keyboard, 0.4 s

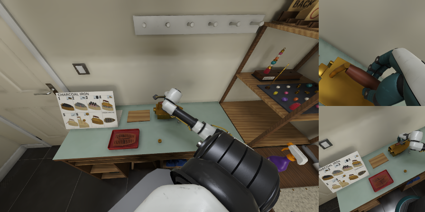R 54 557 571, -3 99 14, -5 -14 99, 18, tips 15 30 124, 23 63 125, 6 63 125, -10 43 56, -22 42 51. Base. Camera 761, 0 72 70, 100 0 0

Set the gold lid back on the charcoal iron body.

> d3 f32 w37 i2 x15
